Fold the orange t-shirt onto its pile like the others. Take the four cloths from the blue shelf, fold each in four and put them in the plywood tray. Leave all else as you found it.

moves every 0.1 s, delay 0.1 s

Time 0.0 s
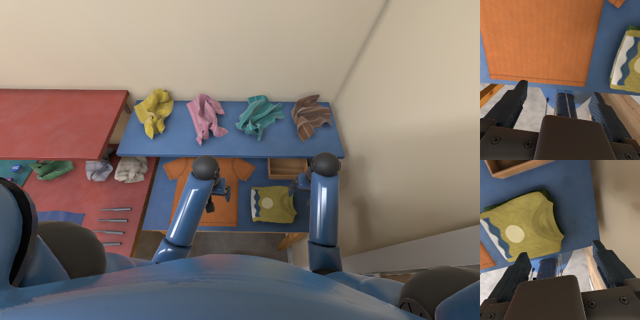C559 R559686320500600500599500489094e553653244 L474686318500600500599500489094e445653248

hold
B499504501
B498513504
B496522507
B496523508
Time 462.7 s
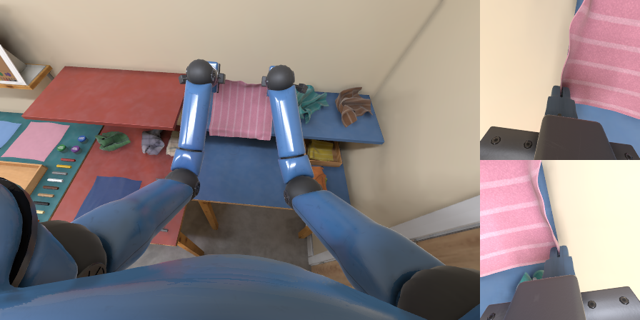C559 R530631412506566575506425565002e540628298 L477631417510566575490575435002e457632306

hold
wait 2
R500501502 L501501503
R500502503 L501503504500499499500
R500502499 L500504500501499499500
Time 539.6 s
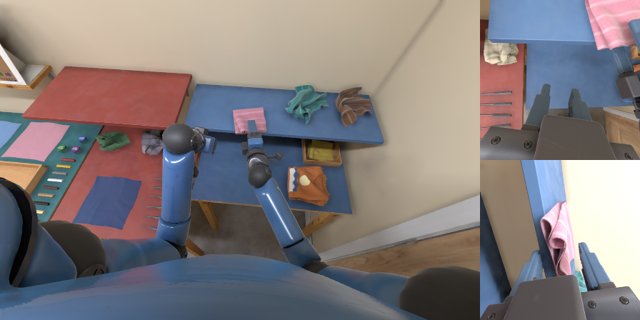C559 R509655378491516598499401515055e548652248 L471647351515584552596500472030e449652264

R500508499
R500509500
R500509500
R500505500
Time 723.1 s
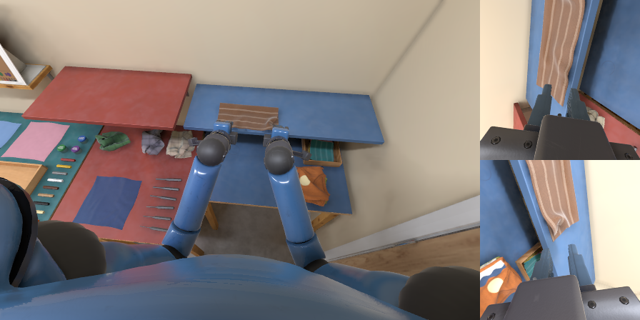C559 R532644364515553584510415552026e548652250 L488644369515556582493583445026e450653259

hold
L500500501
R500499500
hold
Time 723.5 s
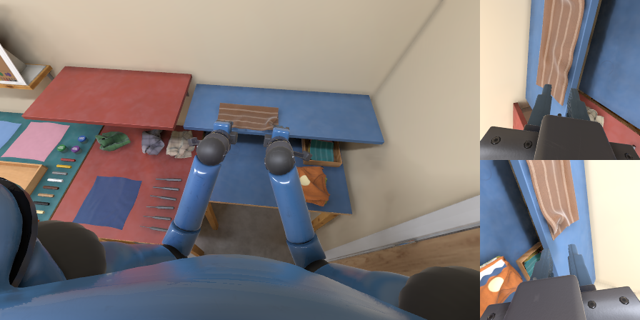C559 R533644364515553584510415552026e548652249 L488644369515556581493583444026e450652259

hold
hold
R499503499501498499500 L501498502498500497500
R498506497503496499500 L502496505495500494504
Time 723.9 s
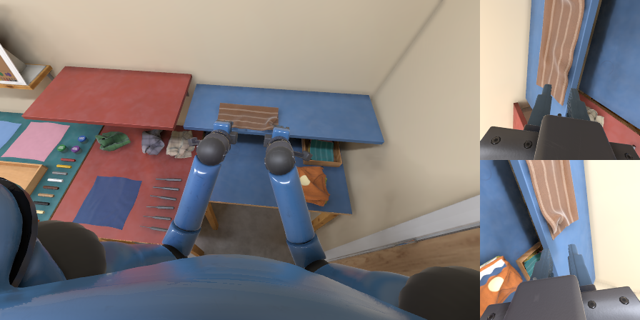C559 R532645364514552584509415551026e548652249 L489644369516557581495582443026e451652260

R497509494505494499500 L504496507491500491500
R496510492506493499500 L507496508488501490506
R496510490506492499500 L509496509486502490500
R496509489507492499503 L511497510486502491504
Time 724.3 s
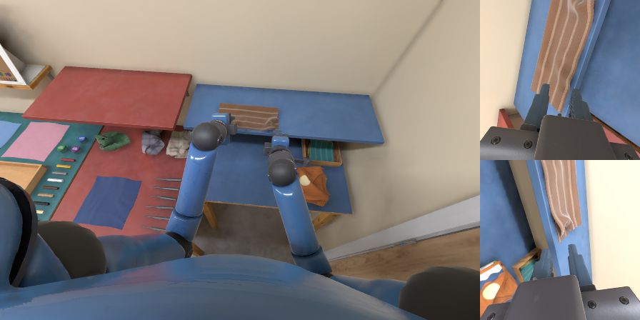C559 R531649361506545589503411545026e552653239 L491642373526567570505571430032e454650271

R495507489508493499500 L512497512485503492500
R494504489509493500504 L514495514485505493504
R492498491510493501500 L518490518486506494500
R491493493511493501500 L521487523486506495503
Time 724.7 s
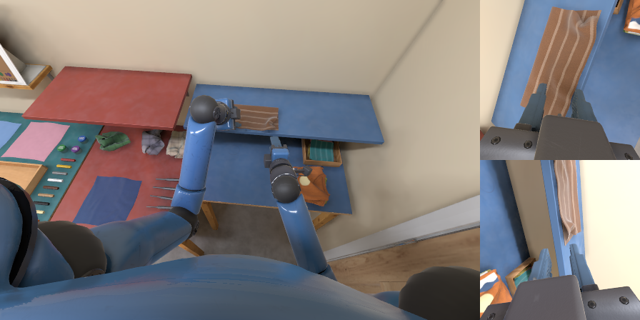C559 R528650356496532595498405532030e556653228 L498640379538577552507553416040e458643288

R489494495511494501500 L525489526486506497500
R488498496509495501503 L528493526486506500500
R487503497506496501500 L528499522485506501500
R486507496505497501500 L527504515484505502505
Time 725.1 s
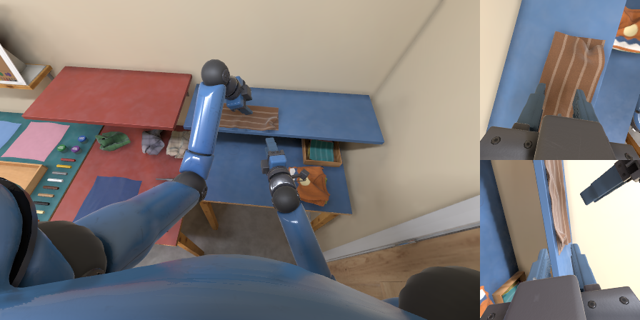C559 R523649354488519597498402519033e558652223 L510637390543585529499533406043e464629308

R485509495504497501500 L524510507484505503500
R485510495504496500500 L521515501485504503500
R485511495503496500500 L517522493485504504500
R484510495502496500503 L514527488486503505500
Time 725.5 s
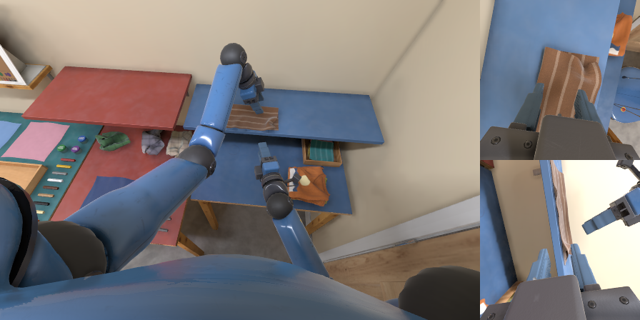C559 R516654352483513598497401513033e560652222 L519644391540592504491508401048e470616318

R486506498502496500500 L511526492491502504500
R490503500502497501500 L509521498
R494501500 L504511501500500501500
hold
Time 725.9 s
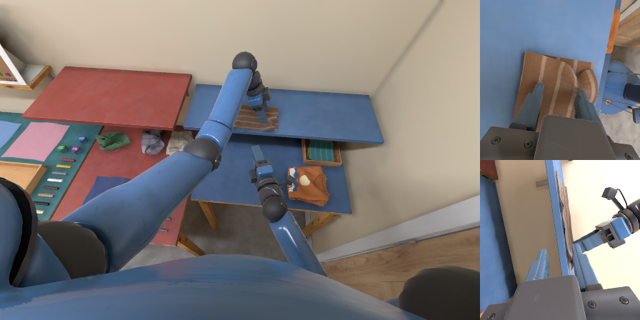C559 R512656352479511597498401511036e560652223 L523653389536593496489500401048e473614319

L500499500
R500499500
hold
hold
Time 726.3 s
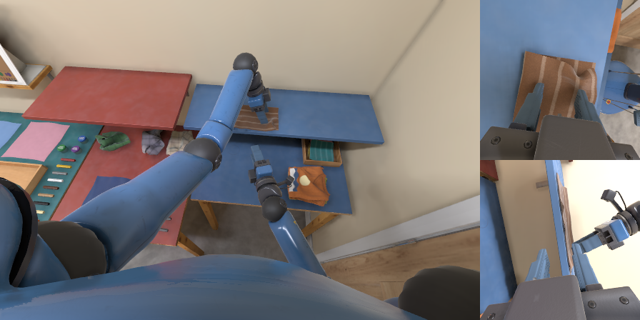C559 R511656352479511597498401511036e560652223 L523653389536593496489500401048e473614319

hold
L499502500
L499505501
L500505501
L500503500
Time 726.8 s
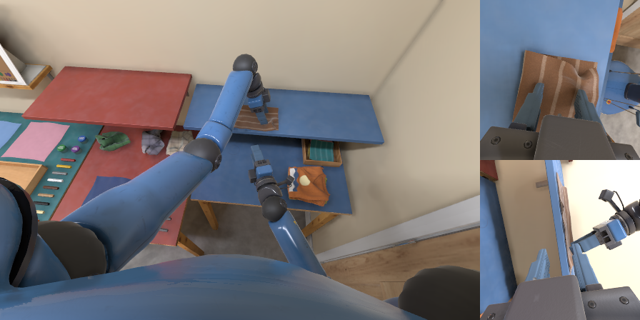C559 R511656352479511597498401511036e560652223 L523655390536593496489500401048e473614319

L500503499
L500503500
hold
hold
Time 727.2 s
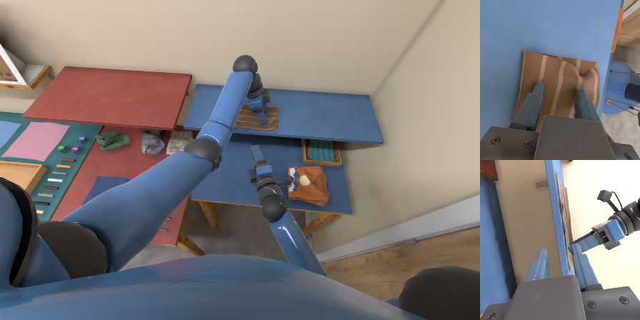C559 R511656352479511597498401511036e560652224 L523655390536593496489500401048e473614319

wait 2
L500502501500497500500
L500502504500493499500
L501503508500490499500
L501503512500490499500
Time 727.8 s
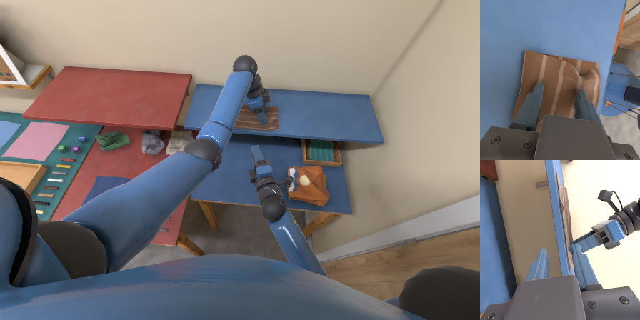C559 R511656352479511597498401511036e560652224 L523655391537593499496500400048e473614319

L501502516500490499500
L501502519500489499500
L502503519500489499500
L501503517500489499500
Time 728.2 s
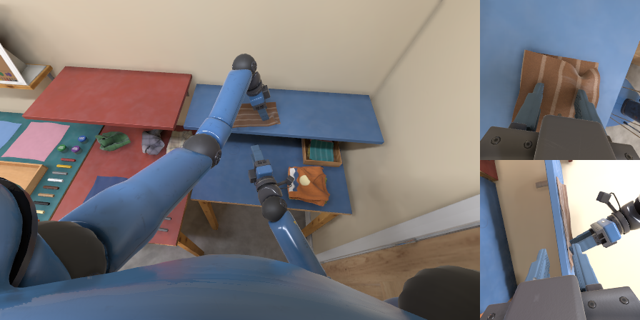C559 R511656352479511597498401511036e560652224 L524655398538592504512500401048e474609322

L500502515501489499500
L499502515501489499500
L498503514500489499500
L497503514500488499500
